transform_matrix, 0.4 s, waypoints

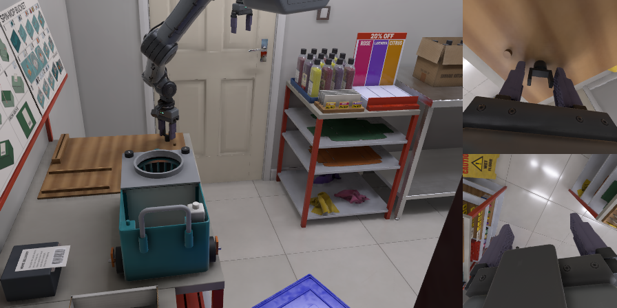R 502 -329 389, 0 0 -100, 0 -100 0, 94. L 379 238 38, 1 0 -100, 98 18 1, 46. Base. Camera -875 1177 795, 60 -64 -48, -72 -70 4
right matrix: 1.000 -0.001 -0.001 0.502 -0.001 -1.000 0.000 -0.329 -0.001 0.000 -1.000 0.389; gripper: 0.094
left matrix: -0.178 0.984 0.007 0.379 0.984 0.178 -0.002 0.238 -0.003 0.007 -1.000 0.038; gripper: 0.046
base: 0.000 0.000 0.000

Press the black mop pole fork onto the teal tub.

left matrix: -0.204 0.979 -0.002 0.379 0.979 0.204 0.007 0.239 0.007 -0.001 -1.000 0.038; gripper: 0.021
